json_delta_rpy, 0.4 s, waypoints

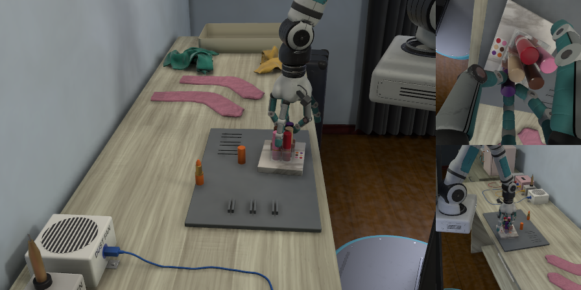R 356 211 879, 2 0 -100, 96 -27 2, 18, tips 0 -17 145, 89 -29 145, 8 15 145, -9 14 146, -89 -29 145. Camera 0 1263 1435, 42 -77 -48, -89 -46 -3

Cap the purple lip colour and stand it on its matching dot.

{"arm": {"position": {"x": 0.0, "y": 0.0, "z": 8.0}, "grip": 0.14, "thumb": {"thumb_x": 0.0, "thumb_y": -2.2, "thumb_z": -1.3}, "index": {"index_x": 0.7, "index_y": 0.1, "index_z": 0.1}, "middle": {"middle_x": 1.0, "middle_y": 1.2, "middle_z": -1.0}, "ring": {"ring_x": -1.4, "ring_y": 2.4, "ring_z": -0.6}, "little": {"little_x": 0.1, "little_y": 0.0, "little_z": 0.1}}}
